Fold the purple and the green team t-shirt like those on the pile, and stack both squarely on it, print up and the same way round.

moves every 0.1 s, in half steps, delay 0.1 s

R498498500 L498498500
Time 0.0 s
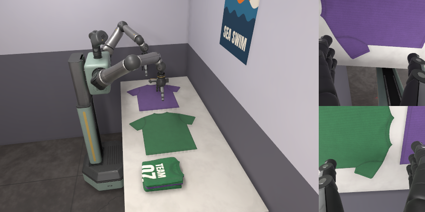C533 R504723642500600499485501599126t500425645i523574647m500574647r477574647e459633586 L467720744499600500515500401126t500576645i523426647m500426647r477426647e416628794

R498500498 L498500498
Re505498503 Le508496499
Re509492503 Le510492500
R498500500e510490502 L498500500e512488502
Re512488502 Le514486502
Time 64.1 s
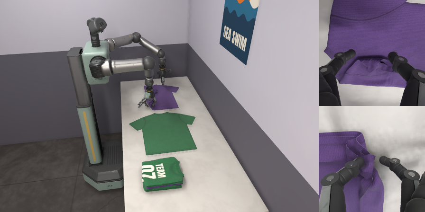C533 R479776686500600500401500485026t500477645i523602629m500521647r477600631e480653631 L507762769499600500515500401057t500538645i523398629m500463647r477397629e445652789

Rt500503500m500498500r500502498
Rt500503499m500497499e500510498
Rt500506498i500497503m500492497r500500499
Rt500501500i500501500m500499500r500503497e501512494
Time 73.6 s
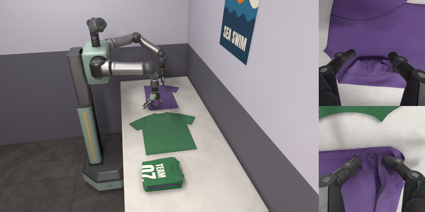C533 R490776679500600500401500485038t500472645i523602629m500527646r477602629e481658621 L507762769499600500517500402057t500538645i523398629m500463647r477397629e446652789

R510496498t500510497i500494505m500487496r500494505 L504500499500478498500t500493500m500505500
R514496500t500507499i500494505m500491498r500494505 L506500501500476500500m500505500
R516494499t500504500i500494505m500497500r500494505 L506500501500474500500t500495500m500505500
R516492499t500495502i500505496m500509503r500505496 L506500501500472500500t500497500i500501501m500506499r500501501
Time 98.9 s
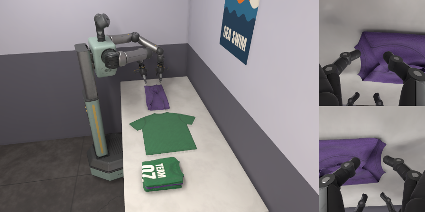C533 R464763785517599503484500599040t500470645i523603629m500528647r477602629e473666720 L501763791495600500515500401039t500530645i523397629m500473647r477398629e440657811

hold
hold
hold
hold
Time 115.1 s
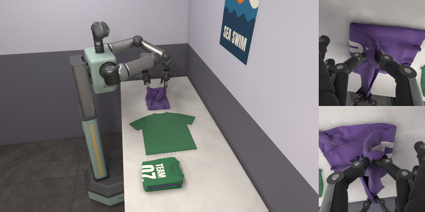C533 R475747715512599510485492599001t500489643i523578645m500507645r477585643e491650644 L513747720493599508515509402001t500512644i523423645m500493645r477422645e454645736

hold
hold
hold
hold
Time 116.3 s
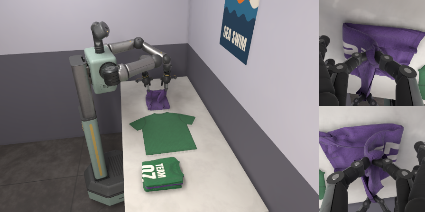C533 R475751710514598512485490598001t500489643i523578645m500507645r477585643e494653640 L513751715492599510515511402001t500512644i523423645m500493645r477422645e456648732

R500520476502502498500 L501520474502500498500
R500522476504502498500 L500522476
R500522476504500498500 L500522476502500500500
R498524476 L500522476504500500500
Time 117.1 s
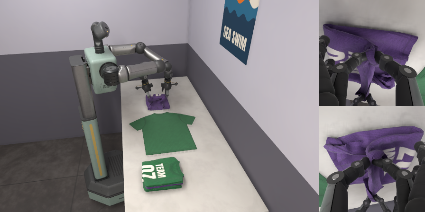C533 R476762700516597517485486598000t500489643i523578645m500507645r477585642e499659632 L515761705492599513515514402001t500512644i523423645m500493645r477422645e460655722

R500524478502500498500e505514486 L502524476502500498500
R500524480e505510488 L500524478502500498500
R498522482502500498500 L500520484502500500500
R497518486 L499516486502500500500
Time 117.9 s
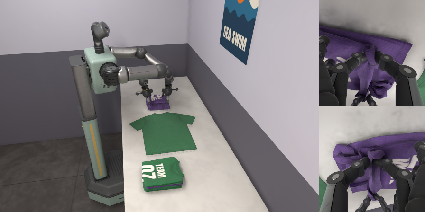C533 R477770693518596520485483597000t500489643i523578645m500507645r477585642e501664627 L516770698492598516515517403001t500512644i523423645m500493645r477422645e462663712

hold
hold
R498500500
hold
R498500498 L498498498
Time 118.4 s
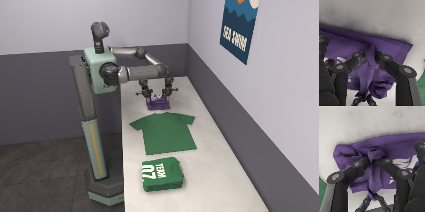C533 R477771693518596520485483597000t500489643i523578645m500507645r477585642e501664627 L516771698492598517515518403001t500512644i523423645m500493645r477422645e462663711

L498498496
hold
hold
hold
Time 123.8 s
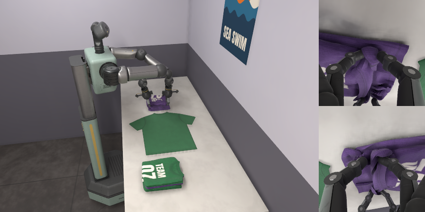C533 R477773686520597513486490598019t500482645i523602629m500519647r477602630e501665627 L516775694493599509515510402020t500518645i523398630m500481647r477398630e462666713

R500498498t500497500m500504499
Rt500497500 L498498498
hold
Rt500496500 Lt500504500m500497500
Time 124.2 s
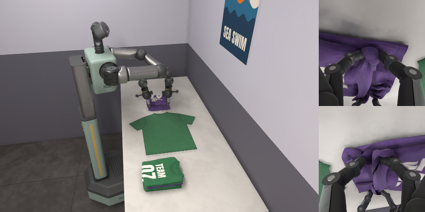C533 R477773686520597513486490598025t500480645i523602629m500523646r477603629e501665627 L517775694493599509515510402022t500521645i523397629m500480646r477398630e462666713

R498500498m500500501
Lt500503500
Rm500499500
R498498498t500497500m500502500 L496498498t500503500m500497500
Rt500497500m500503500
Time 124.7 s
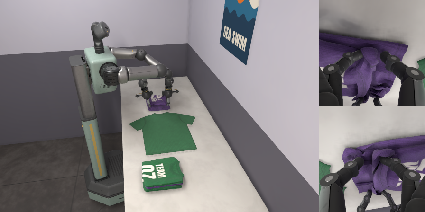C533 R477773686520597513486490598029t500476645i523602629m500523647r477603629e501665627 L517775694493599509515510402028t500524645i523397629m500478646r477398630e462666712

R498498498m500503500 L498498498
hold
hold
R498496500 L496496500
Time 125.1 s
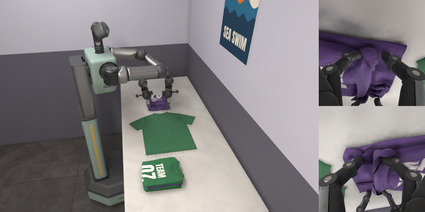C533 R477773686520597513486490598033t500474645i523602629m500525647r477603629e501665626 L517775694493599509515510402033t500526645i523397629m500476646r477398630e462666712

R498492500 L496492500
R498488500 L498486500
R498484500 L498482500
R498478500 L498478500
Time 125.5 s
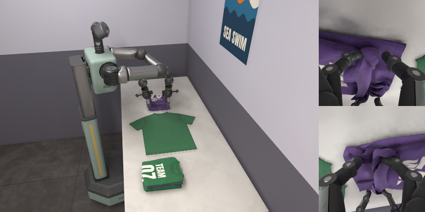C533 R477771686520597513486490598034t500474645i523602629m500525647r477603629e501664626 L517773694493599509515510402033t500526645i523397629m500475646r477398630e462665713

R496474500e504482496 L496474500
R498472500e502480498 L496472500
R498474500500500500500e504480496 L496472500
R498476500e504482496 L496476500
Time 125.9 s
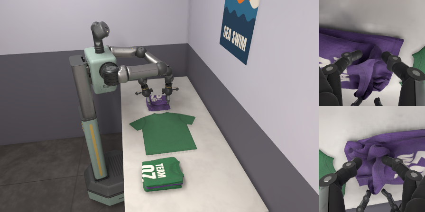C533 R477766686520597513486489598034t500473645i523602629m500525647r477603629e502660626 L517768694493599509515510402033t500526645i523397629m500475646r477398630e462661714

R498480500 L498480500
R498486500 L498486500
R498490500 L498490500
hold
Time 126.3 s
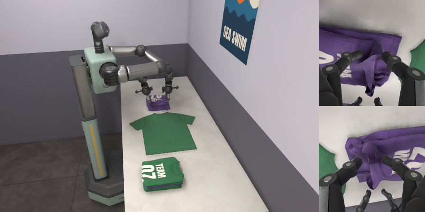C533 R477762686520597513486489598034t500473645i523602629m500525647r477603629e502657626 L517764694493599509515510402033t500526645i523397629m500475646r477398630e462659715

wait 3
L496498500
hold
R496500502 L498498504 B500499500
R495500506 L495498508 B499497500
R497498510 L495498510 B499495500
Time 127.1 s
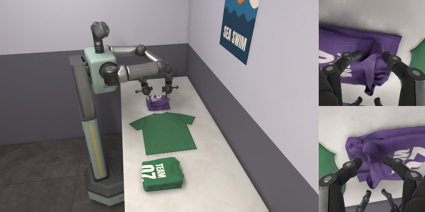C533 R477762686520597513486489598034t500473645i523602629m500525647r477603629e502657626 L517764694493599509515510402033t500526645i523397629m500475646r477398630e462658715

R495498512 L495498512 B498493500
R495498514 L494498516 B498491500
R496498518 L494498519 B498490500
R494498523 L494498521 B498488500
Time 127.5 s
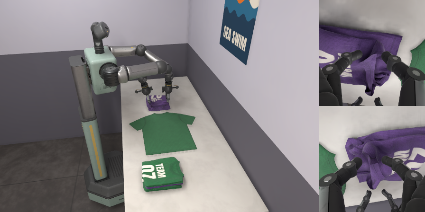C533 R477762686520597513486490598034t500473645i523602629m500525647r477603629e501658625 L516764694493599509515510402033t500526645i523397629m500475646r477398630e461658715

R493498525 L493500525 B497487500
R493498525 L491498527 B497486500
R491498529 L491496527 B497486500
R491498529 L491498529 B497485500
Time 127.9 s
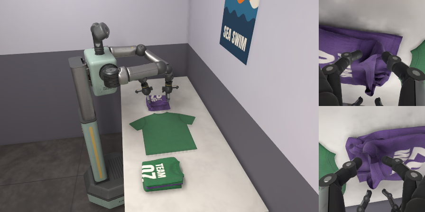C533 R477762686520597513486490598034t500473645i523602629m500525647r477603629e500658624 L516764694493599509515510402033t500526645i523397629m500475646r477398630e461657714

R493498529 L493498531 B496484500
R493498529 L493498531 B496484500
R491498529 L491498529 B497484500
R493498527 L491498527 B497485500
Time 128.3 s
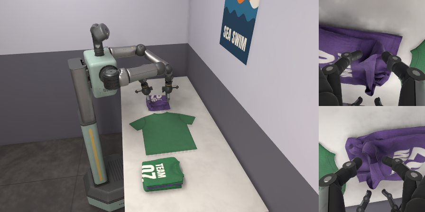C533 R477762686520597513486490598034t500473645i523602629m500525647r477603629e498659622 L516764694493599509515510402033t500526645i523397629m500475646r477398630e461656712

R493500527e488498519 L493498529 B497486500
R493498525 L493498525 B497487500
R492498523 L492498523 B497488500
R494498521 L492498521 B497488500
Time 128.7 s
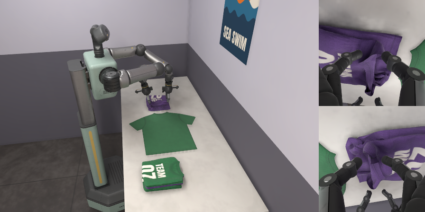C533 R477762686520597513486490598034t500473645i523602629m500525647r477603629e496659621 L517764694493599509515510402033t500526645i523397629m500475646r477398630e461656710

R494498518 L494498518 B498490500
R495498514 L497498514 B499492500
R497500510 L497500510 B499494500
R497498508 L497498508 B499496500
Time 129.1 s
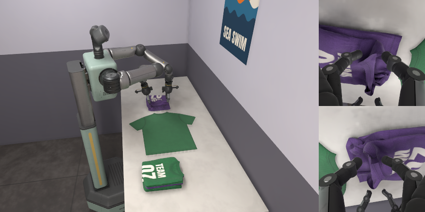C533 R477762685520597513486490598034t500473645i523602629m500525647r477603629e495660619 L516764693493599509515510402033t500526645i523397629m500475646r477398630e460655708

R498498504 L496498504 B499497501
hold
hold
hold
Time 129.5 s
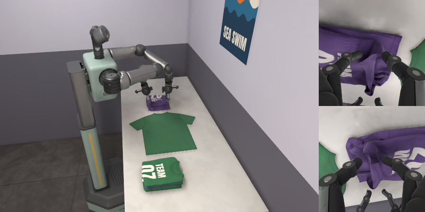C533 R477762686520597513485490598034t500473645i523602629m500525647r477603629e494660619 L516764694493599509515510402033t500526645i523397629m500475646r477398630e460655708

hold
Rt500497500m500503500 Lt500503500m500496500
R500498500498500500500t500494500m500506500 L496498500498500500500t500507500m500493500
R500498502496500500500t500491500m500509500 L496496500496500500500t500510500m500490500
R500498504496500500500t500489500m500511500 L494496501496500500500t500512500m500489500
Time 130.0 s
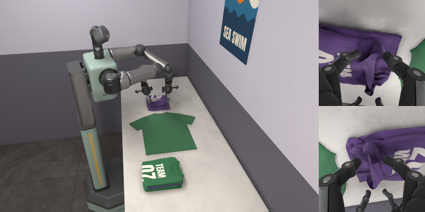C533 R477762686520597512485491598040t500470645i523602629m500528647r477603629e494660619 L516764694493599508515509402041t500530645i523397629m500471646r477398630e460655708

R502498504494500499500t500487500m500512500 L494498501494500499500t500513500m500488500
R504498504492500499500t500487500m500512500 L494498503492500497500t500513500m500488500
R505498507492500499500t500487500m500512500 L494498503492500497500t500513500m500488500
R505498507492500499500t500488500m500511500 L494498503492500499500t500511500m500489500
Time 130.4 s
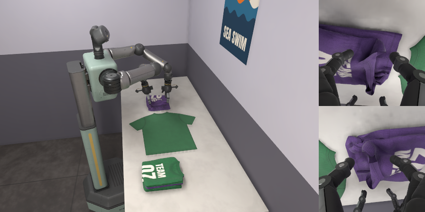C533 R478762687520598507485496599066t500458645i523602629m500542647r477603629e492660622 L515764695494600503515504401067t500543645i523397629m500458646r477398630e458655712

R504498504492500499500 L492498503492500499500
R504498504492500497500 L492498503492500499500m500496500
R504498504492500497500 L494498503492500499500
R504498504492500499500 L494498501492500499500
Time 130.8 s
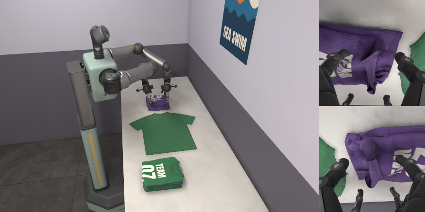C533 R479762689521598501485502599084t500448645i523602629m500550647r477603629e487660626 L514764696495600497515498401084t500551645i523397629m500449646r477398630e455655716

R502500504494500499500 L494498499494500499500
R502500502496498500500 L496500500496500500500
R500502500 L496504500
R500506498498500500500 L498506500498500500500
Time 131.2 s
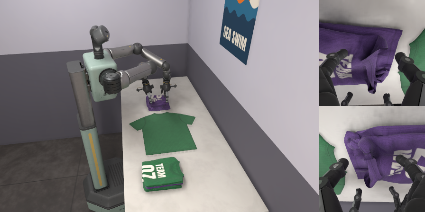C533 R480762690521598497485506599085t500448645i523602629m500550647r477603629e484660629 L513764696495600493515494401085t500552645i523397629m500449646r477398630e454655719

R500510498 L498510498
R500512498 L498512498
R500514498 L498516498
R498516498 L498516498
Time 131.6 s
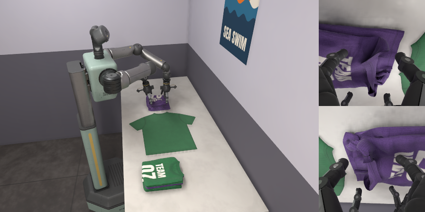C533 R480765690521598496485507599085t500448645i523602629m500550647r477603629e483662630 L513767696495600492515493401085t500552645i523397629m500449646r477398630e454657719

R498516498 L498516498
R498514498 L498514498
R498512498 L498514498
R498512496 L498512498
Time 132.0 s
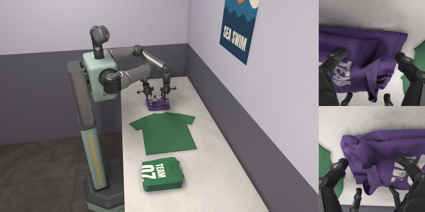C533 R480769690521598496485507599085t500448645i523602629m500550647r477603629e482664631 L513771696495600492515493401085t500552645i523397629m500449646r477398630e454660718

R498508496e500514496 L498508498
R498504496e500514498 L498504498
hold
hold
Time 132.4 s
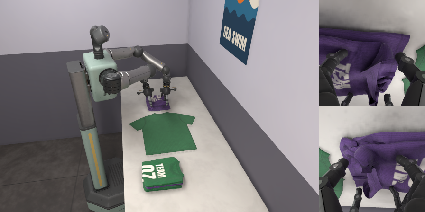C533 R480771690521598496485507599085t500448645i523602629m500550647r477603629e482667630 L513773696495600492515493401085t500552645i523397629m500449646r477398630e454661718

L498498498
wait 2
R500498498
L498498496
R498498498
L498498496
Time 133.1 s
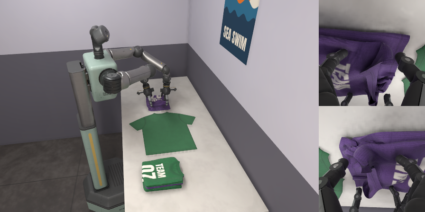C533 R480770690521598496485507599085t500448645i523602629m500550647r477603629e482667630 L513773696495600492515493401085t500552645i523397629m500449646r477398630e454661718

hold
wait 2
R499498494 L499498494
R499498490 L501498492
R501498486 L501498486
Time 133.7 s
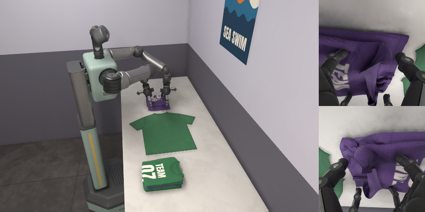C533 R480771690521598496485507599085t500448645i523602629m500550647r477603629e482667630 L513773695495600492515493401085t500552645i523397629m500449646r477398630e455661718

R502498482 L500498482
R502496478 L500498478
R503496474 L502498476
R503498474 L503498474
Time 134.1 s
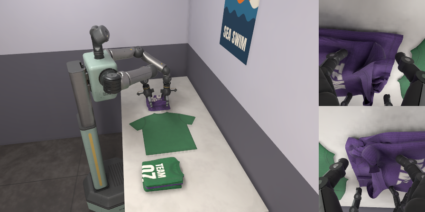C533 R480770686521598496485507599085t500448645i523602629m500551647r477603629e485666628 L514773692495600492515493401085t500552645i523397629m500449646r477398630e455662716

R503498474 L503496474
R503498474 L502496476
R503496474 L502498476
R503496474 L502498476
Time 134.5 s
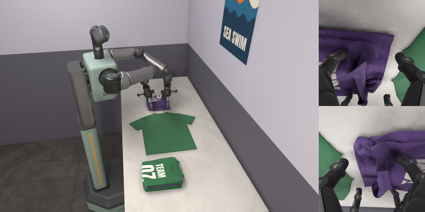C533 R481770681521598497485507599085t500448645i523602629m500551647r477603629e489666624 L515773687495600492515493401085t500552645i523397629m500449646r477398630e457662714

R503498474 L502498476
R501498474 L500498476
R501498474 L501498474
R503498474 L503498474
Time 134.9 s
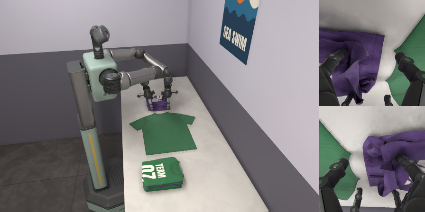C533 R482770676521598497485507599085t500448645i523602629m500551647r477603629e492666621 L516773682495600492515493401085t500552645i523397629m500449646r477398630e458662711

R503498474 L502498476
R500498478 L500498480
R502498482 L500498482
R501498486 L499498486
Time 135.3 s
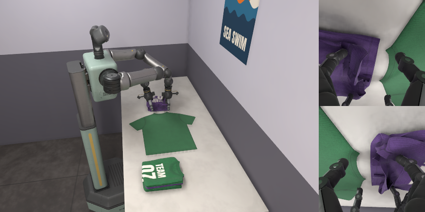C533 R483770671521598496485507599085t500448645i523602629m500551647r477603629e495665617 L516773678495600492515493401085t500552645i523397629m500449646r477398630e460663708

R499498490 L499498490
R499498494
hold
hold
hold
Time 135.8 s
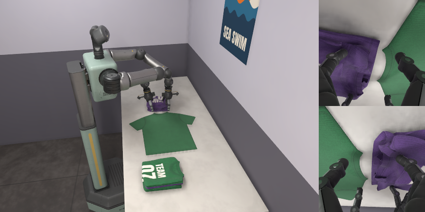C533 R483770670521598496485507599085t500448645i523602629m500551647r477603629e497665616 L516773676495600492515493401085t500552645i523397629m500449646r477398630e460663707

hold
R498494498 L498494498
R498486498 L498488498
R498478500502500500500e502478500 L500478500502500498500
R496472502e502466500 L498472502
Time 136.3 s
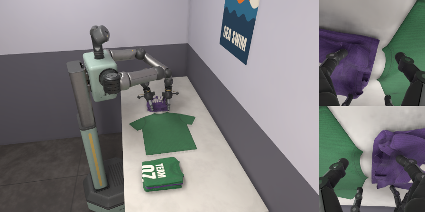C533 R483768670521598496485507599085t500448645i523602629m500551647r477603629e497665615 L517771676496600492515493401085t500552645i523397629m500449646r477398630e460662707

R496470502502500500500e500462504 L498468504502500500500
R496470502502500500500e502470502 L497468506
R497470506502500500500e502478498 L499466506504500500500
R495472508504500500500e502482498 L501468508
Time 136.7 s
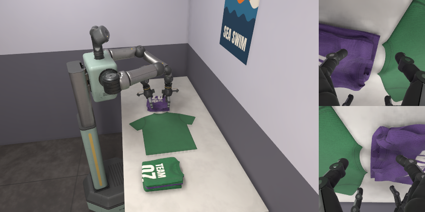C533 R482762671521598498485505599085t500448645i523602629m500551647r477603629e497657616 L517764678496600494515494401085t500552645i523397629m500449646r477398630e460658709

R493476509e498484502 L499474510
R495478514502502500500e493476507 L499472514504500500500
R492480519502500500500e484472516 L496476518
R493476525e484474516 L502472522502500500500
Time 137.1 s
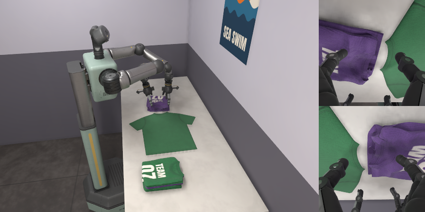C533 R481757674521598500485503599085t500448645i523602629m500551647r477603629e496653617 L517759680496600497515497401085t500552645i523397629m500449646r477398630e459654710

R491480527502500500500 L499476526502500500500
R491484527 L499478526
R491486529504500500500 L499480526502500500500
R493490527 L500484524504500500500
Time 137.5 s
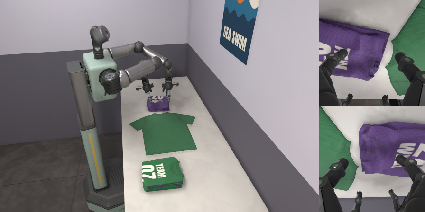C533 R480753680521598501485502599085t500448645i523602629m500551647r477603629e493649620 L517754686496600497515498401085t500552645i523397629m500449646r477398630e458650712

R494492521 L500488518
R495494514502500500500 L499492512
L497494506
R498498500
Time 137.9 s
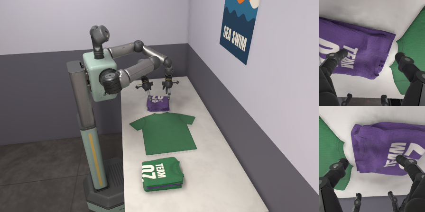C533 R479752685521598503485500599085t500448645i523602629m500551647r477603629e490649623 L517752691495600499515500401085t500552645i523397629m500449646r477398630e457648713

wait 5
R500498496
hold
hold
hold
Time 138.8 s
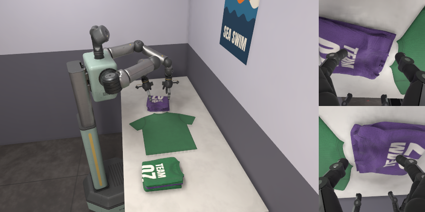C533 R479752685520598503485500599085t500448645i523602629m500551647r477603629e490649623 L517752691495600499515500401085t500552645i523397629m500449646r477398630e457648713

R498502496t500505500m500497500 L498502496t500494500m500504500
R498506498500502500500t500508500m500494500 L496506496500502500500t500491500m500507500
R498512498t500511500m500490500 L495510493500504500500t500488500m500510500
R500514498500504500500t500505500m500495500 L493514491t500501500m500502500
R500518500502504500500t500501500i500499501m500496500r500498502 L493520489500502500500t500499500i500502501m500506500r500502501
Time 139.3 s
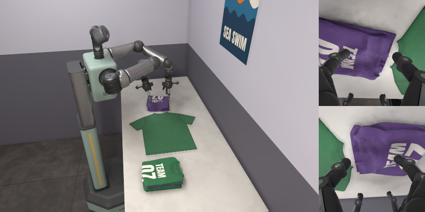C533 R479754685520598503486500599074t500454645i523602629m500546647r477603629e490650623 L517753690495600499513500401073t500545645i523397629m500454646r477398630e457649713

R498522500502504502500t500494500i500501500m500499500r500500501 L493524489500504500500t500506500i500500499m500501500r500499499
R498524498t500498500m500496500 L493524491502504500500t500501500i500499499m500505500r500499499
R500522498500504500500t500502500m500495500 L493524491502504500500t500497500i500498499m500504500
R500520500502504500500 L493524491500504500500
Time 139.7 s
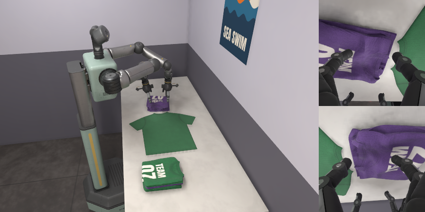C533 R479758685519598503489500599072t500453645i523603629m500542647r477603629e490654624 L516758689495600499511500401071t500547645i523398629m500458646r477398629e458652713

R498522500502504502500 L493524493500504500500t500496500
R500524498t500504500i500501499 L495524493500504500500t500496500
R500522498500504500500t500504500 L495524493500504500500t500499500m500502500
R500522498502504500500t500501500i500501499m500497500e495510506 L495524493500504500500t500496499i500502501m500508499r500502502
